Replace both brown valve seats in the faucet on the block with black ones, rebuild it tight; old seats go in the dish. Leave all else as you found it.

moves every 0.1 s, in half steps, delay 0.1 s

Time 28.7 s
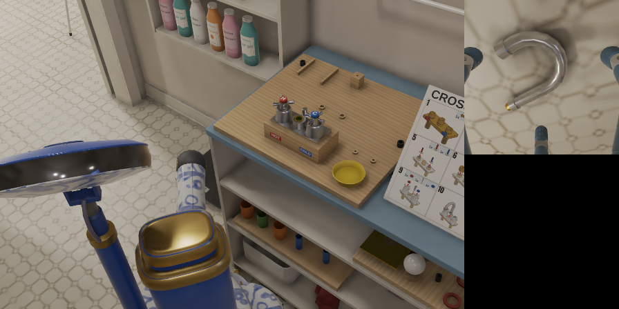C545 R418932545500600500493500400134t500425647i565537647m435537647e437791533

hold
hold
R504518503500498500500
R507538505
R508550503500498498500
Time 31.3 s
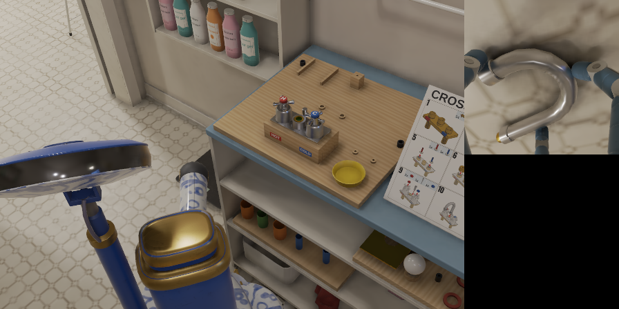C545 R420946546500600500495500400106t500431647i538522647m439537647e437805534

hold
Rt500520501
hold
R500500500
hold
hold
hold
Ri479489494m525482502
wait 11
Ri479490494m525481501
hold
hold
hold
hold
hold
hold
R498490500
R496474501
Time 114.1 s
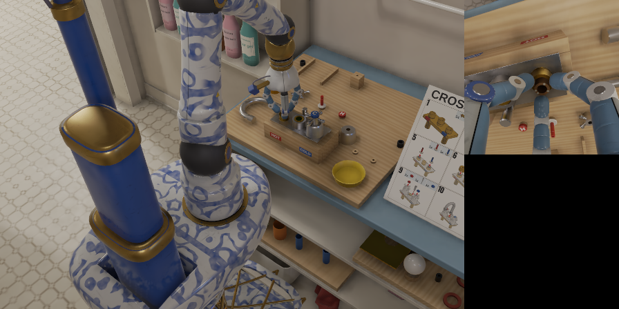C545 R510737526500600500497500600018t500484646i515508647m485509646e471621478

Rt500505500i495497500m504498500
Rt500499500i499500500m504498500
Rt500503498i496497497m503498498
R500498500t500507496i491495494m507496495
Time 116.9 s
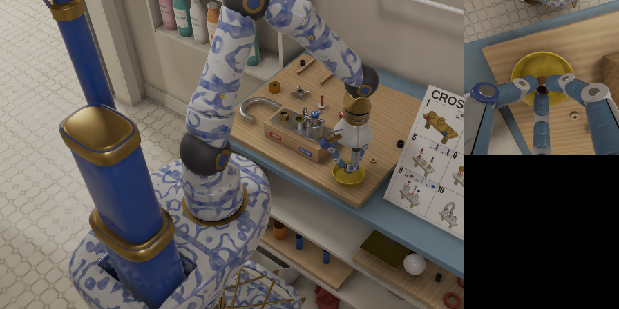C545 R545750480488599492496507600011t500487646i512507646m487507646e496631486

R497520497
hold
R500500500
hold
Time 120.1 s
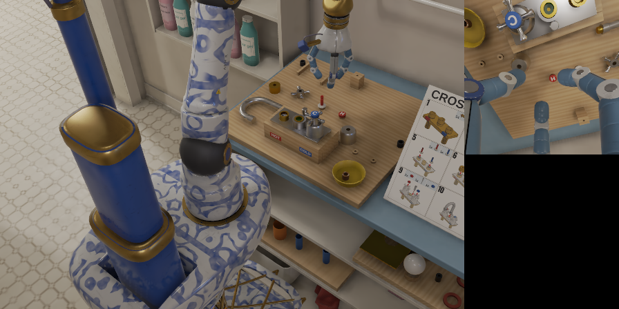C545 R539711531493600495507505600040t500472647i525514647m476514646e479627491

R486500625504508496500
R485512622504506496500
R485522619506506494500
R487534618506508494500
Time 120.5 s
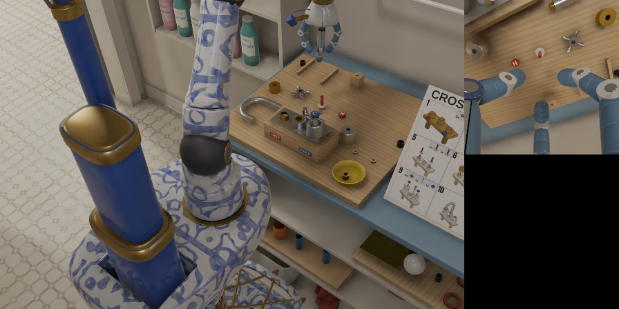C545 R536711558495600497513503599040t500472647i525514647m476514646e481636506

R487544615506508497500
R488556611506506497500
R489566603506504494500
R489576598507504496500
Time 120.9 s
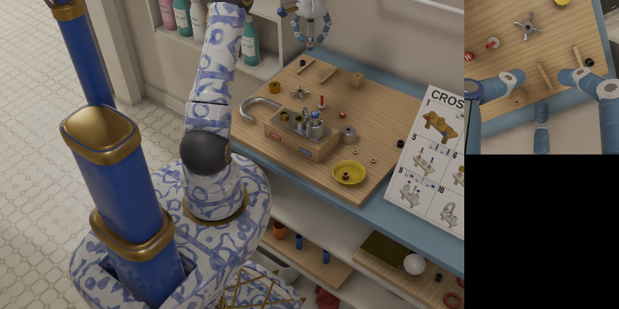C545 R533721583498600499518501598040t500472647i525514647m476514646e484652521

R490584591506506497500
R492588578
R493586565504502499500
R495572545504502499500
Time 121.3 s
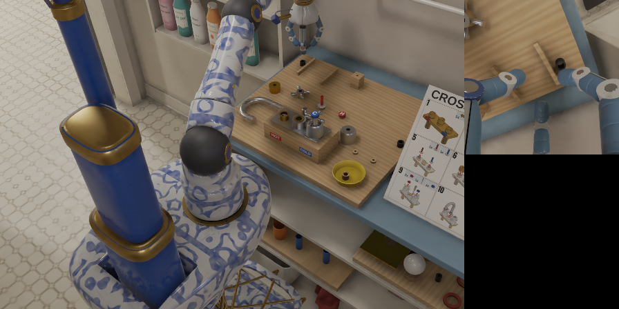C545 R531739601501600501521499598040t500472647i525514647m476514646e489673532

R498554531
R499530516
R500512506
hold
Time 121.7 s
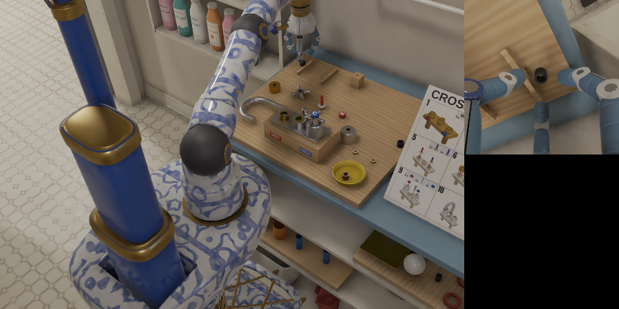C545 R530749607501600502522498598040t500472647i525514647m476514646e491681534

hold
R503508500t500503500i497498500m502499500
R504518499500500497500t500505500i495497500m504498500
R503522497t500505500
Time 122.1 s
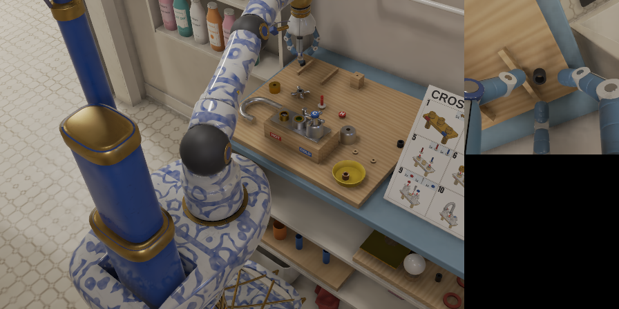C545 R531750607501600502522497598038t500473647i523514647m477514646e490682534

R501518499t500505500i495497500m504498500
R500514500t500505500i495497500m504498500
R500512500t500505500i495497500m504498500
R501508499t500505500i495497500m504498500
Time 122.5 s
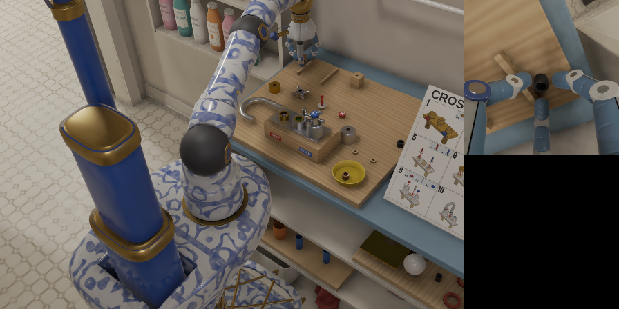C545 R531754606502600502522497598025t500480647i517510647m481511646e490682534

Rt500505500i495497500m504497500
R500500500t500505500i495497500m504497500
Rt500505500i495497499m504497500
R500500500t500501500i498499499m500499500
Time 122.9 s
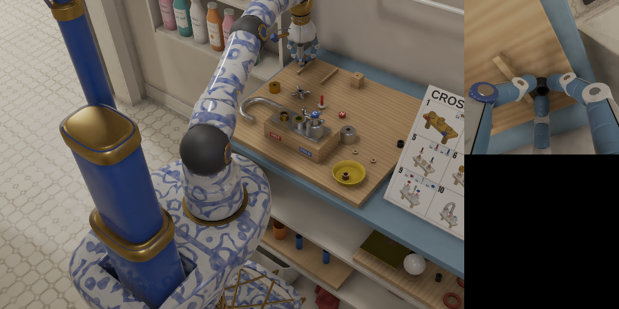C545 R531755606502600502522497598014t500486647i512507647m485509647e490682534

Rt500504498i494497497m505497497
Rt500507496i490494494m510494494
R500498497m509495495
R498482490500502500500i491495495
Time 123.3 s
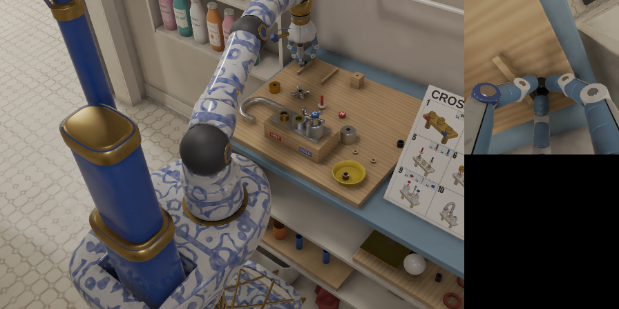C545 R531755606502600502522497598012t500487646i511506646m486508646e490682534

R495464479500504500500t500506497i492496496e477452492
R488456455499506501500e461420482
R482456432499508501500e454398470
R476454410499510501500t500507496i491495495m510495495
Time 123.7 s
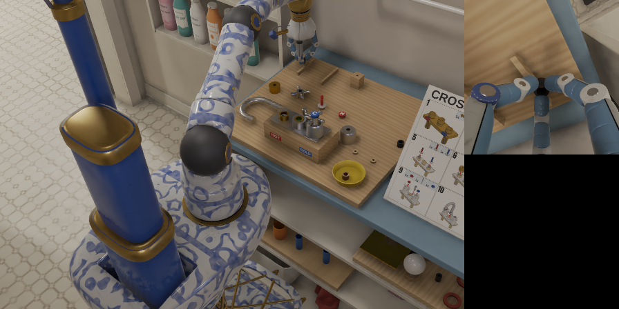C545 R529748599502600502525497597012t500487646i511506646m486508646e482665530

R471454394499510501500t500508496i489494494m511494494
R469456387499510501500t500509496i488494494m512493494
R469460385496510501500
R469464385496510501500
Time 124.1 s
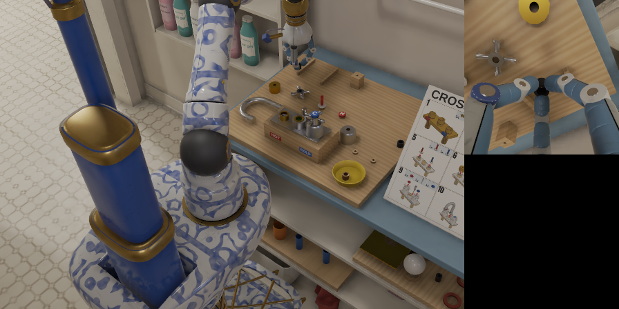C545 R523738576502600503532496595011t500487646i511506646m486508646e473641514

R471468383496510501500i488494493
R469470382496510501500
R468472383496510501500e474446411
R469476385496510501500
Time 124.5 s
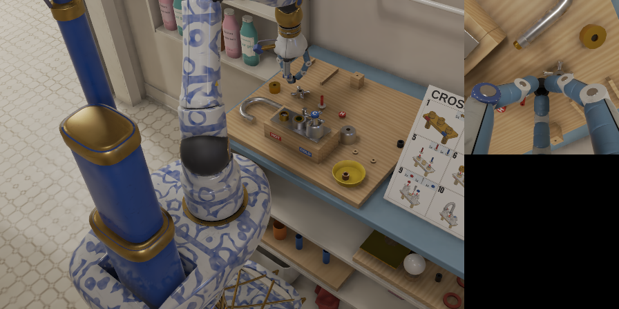C545 R516732550501600503539497592011t500488646i511506646m486508646e467627494

R471484389496510501500
R477494409496510501500
R482504435496508501500
R489516465
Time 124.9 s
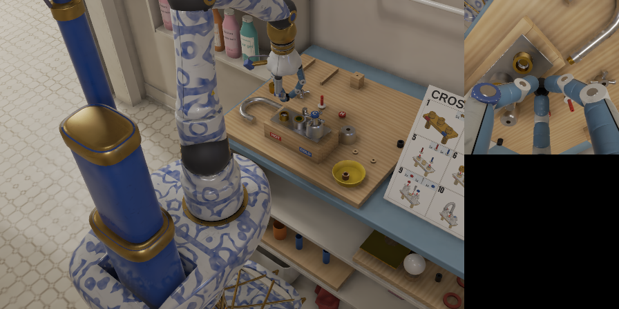C545 R510729528501600502546498589011t500488646i511506646m486508646e467620475

R498522487497502500500
R501514499
hold
R500500500
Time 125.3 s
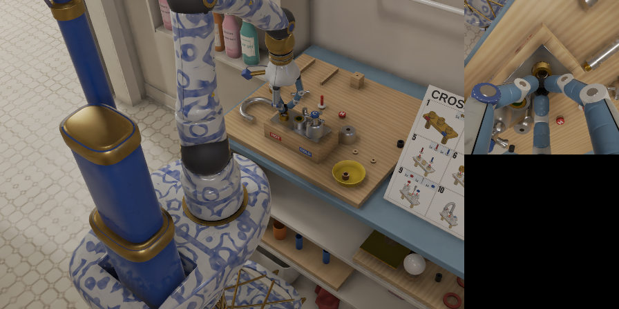C545 R509733525500600500547499588011t500488646i511506646m486508646e467620477

hold
hold
R499504501
R496510501
R497512500i489495494m512493493
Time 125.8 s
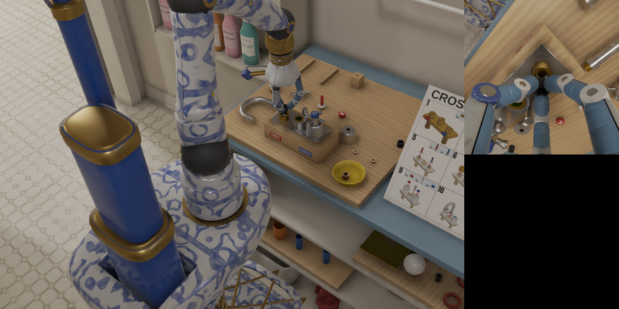C545 R509734526500600500547500588011t500488646i511506646m486508646e467621478

R499510499500498500500
R500508500500488500500
R500508500500476500500
R500506500500458500500
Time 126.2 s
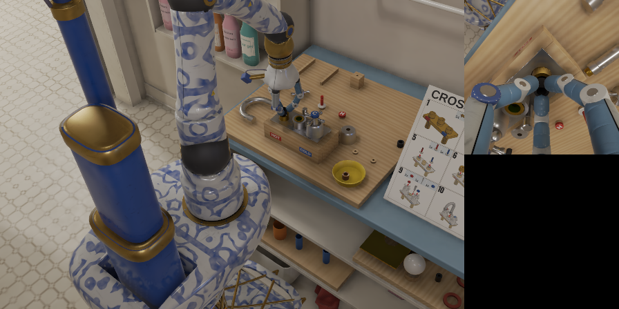C545 R509736525500600500541500591011t500487646i511506646m486508646e467621479

R500504500500444500500
R501502499500438500500
R501502499500440500500
R500502500500452500500
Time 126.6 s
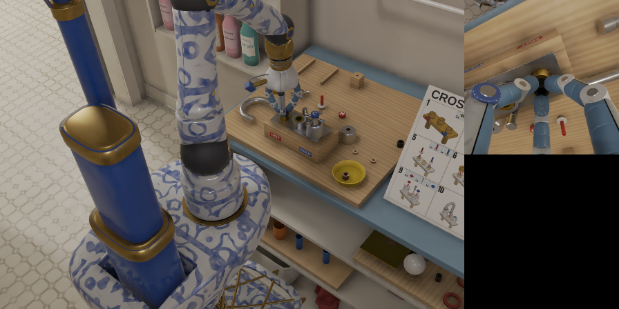C545 R509737525500600500500500600011t500487646i511506646m486508646e468621479

R500502500500468500500
R501500499500484500500
hold
hold
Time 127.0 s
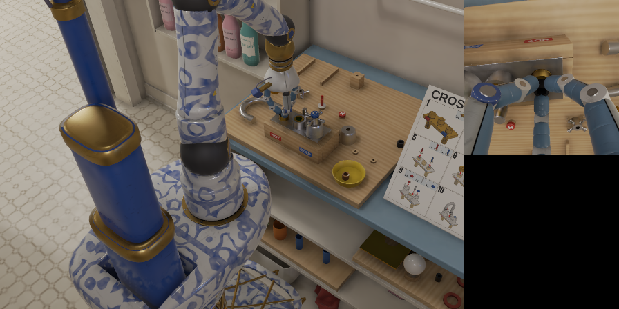C545 R509737525500600500479500598011t500487646i511506646m486508646e468621479

hold
Rt500504498i494498497m506496497
Rt500501500i499500500m501500500
Rt500499500i501500500m499500500
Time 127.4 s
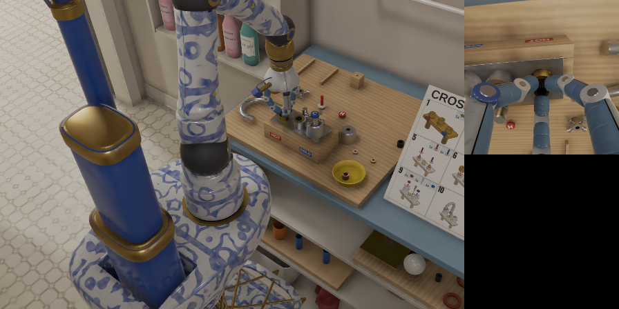C545 R509737525500600500480500598013t500487646i511507647m486508646e468621479

Rt500498500i501500500m499501500
Rt500498499i502501499m499501499
Rt500497500i502501500m498501500
Rt500492500i508505500m493504500
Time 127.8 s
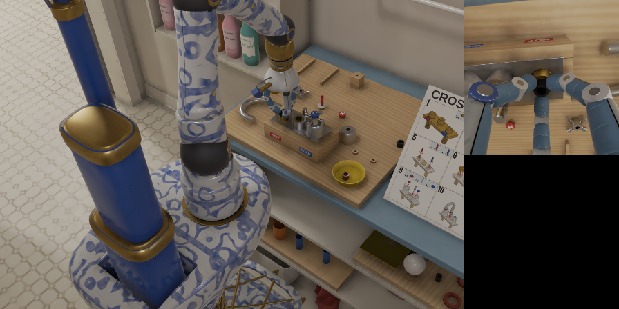C545 R509737525500600500480500598017t500484646i513508646m484509646e468621479

Rm494503500
Rm497502500
Rt500498500
R500490500
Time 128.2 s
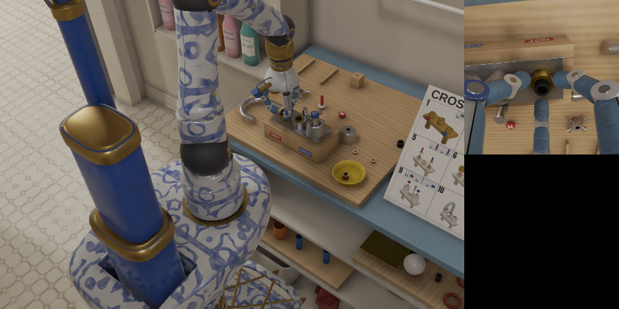C545 R509737525500600500480500598031t500477646i520512647m479512646e468621479

R500472500
R507468507500502500500
R524478521500506500500
R546496539499508501500
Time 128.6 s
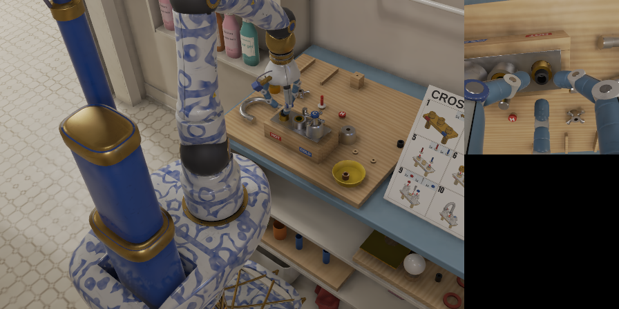C545 R511732527500600500482500598031t500477646i520512647m479512646e468621478

R563512555499510501500e516530587
R575528566500512500500e523544600
R581538569501512499500
R575542564501510499500
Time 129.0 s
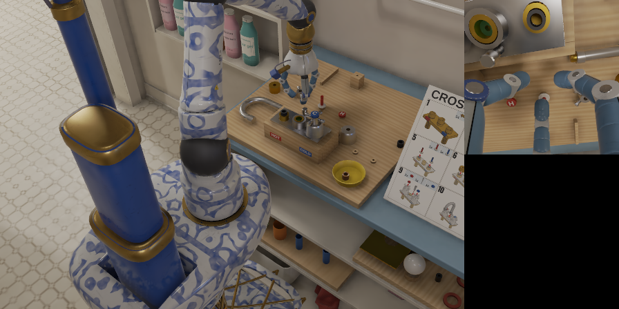C545 R527737541499600499490501600031t500477646i520512647m479512646e474630498

R562542554501508499500
R549536541501506499500
R533526526503504497500
R517516514
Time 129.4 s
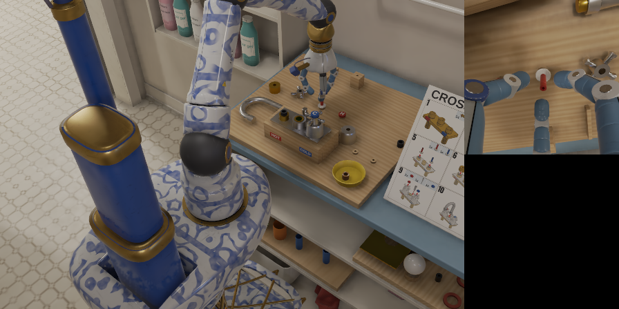C545 R538745550499600499495501600032t500477646i520512647m479512646e482640510

R506506506
hold
hold
hold
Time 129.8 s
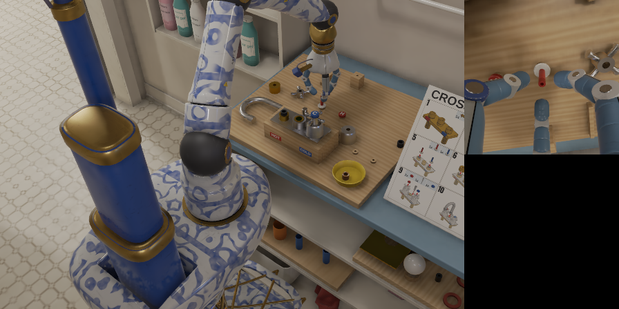C545 R539745551500600500495500600032t500477646i520512647m479512646e482640510

R500510500t500505500i496497500m503498500
R500522500
R500526500t500505500i496497500m504498500
R500522500t500505500i495497500m504498500
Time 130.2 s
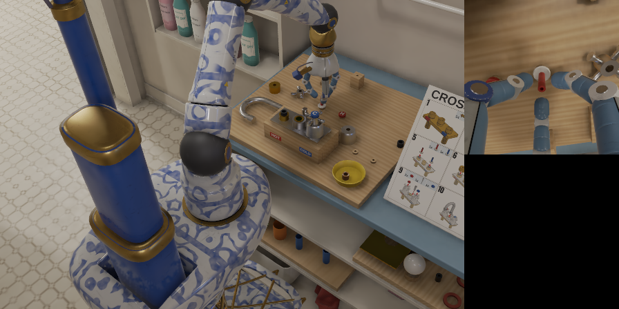C545 R539749551500600500495500600023t500482646i517510647m482511646e483642512

R499516499t500505500i495498500m504498500
R499508499t500505500i495498500m504498500
R500502500t500505500i495497500m504497500
Rt500505500i495497500m504497500
